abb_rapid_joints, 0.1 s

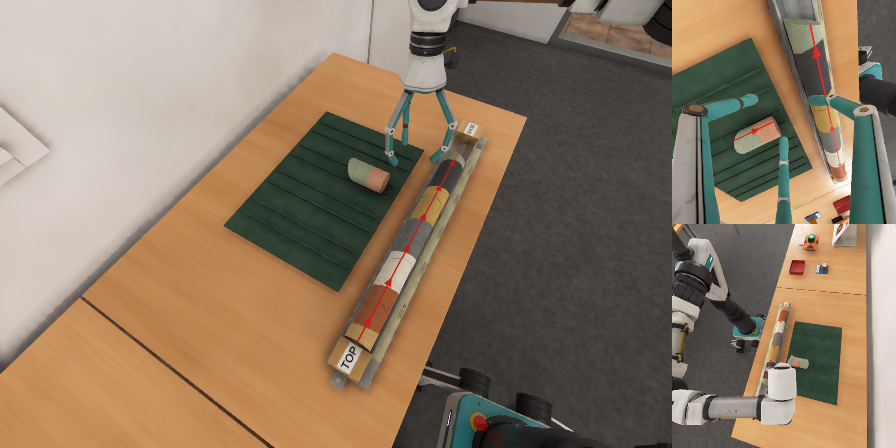R joints 128 78 -123 86 -71 91 66, 484 -449 84, -13 21 -97, -47 85 25, 84, tips 0 -52 200, 41 24 199, -41 23 199. Torso joints 231. Base. Camera 445 49 584, 21 -46 -86, -92 -39 -1
MoveAbsJ [127.5,78.1,-123.4,85.8,-71.5,91.3,66.4], vmax, fine, tool0;
g_MoveTo 84.4;
Set_thumb [0.0,-51.6,199.6];
Set_index [40.7,23.8,199.3];
Set_middle [-40.8,23.3,199.3];
Set_torso [230.9];
Set_base [0.0,0.0,0.0];

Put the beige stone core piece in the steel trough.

MoveAbsJ [124.4,75.7,-123.0,80.1,-63.1,85.5,81.9], vmax, fine, tool0;
g_MoveTo 84.0;
Set_thumb [0.0,-51.4,199.6];
Set_index [40.4,23.6,199.3];
Set_middle [-40.8,23.2,199.2];
Set_base [0.1,0.1,0.0];
